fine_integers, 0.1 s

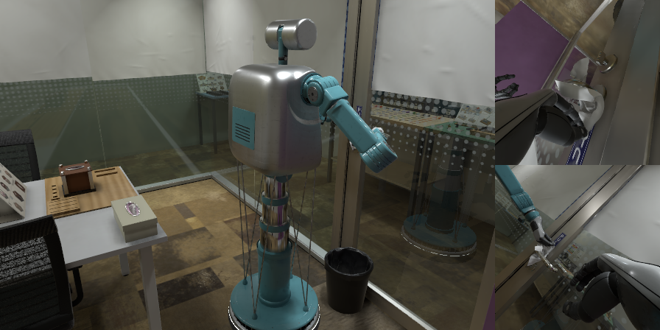R 456 -161 1042, 54 35 -77, 64 42 64, 30, tips 15 24 124, 24 69 126, 7 70 125. L 642 139 1072, 97 -23 10, 15 86 49, 0, tips 15 -43 124, 21 -54 125, 4 -51 124. Base. Camera -866 -1213 1517, 48 81 -34, 86 -52 -2
45602,-16131,104210,12794,23556,8563,3009,1501,2449,12446,2415,6942,12566,681,6973,12512,64158,13920,107226,5435,13688,2318,0,1467,-4258,12351,2086,-5361,12521,422,-5121,12438,0,0,0

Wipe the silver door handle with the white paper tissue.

45633,-16135,104203,12794,23557,8564,3027,1508,2430,12448,2417,6945,12564,683,6976,12509,64465,14011,110627,5413,13681,2349,0,1602,-5281,11963,2059,-4611,12232,444,-4817,12278,-5,16,0
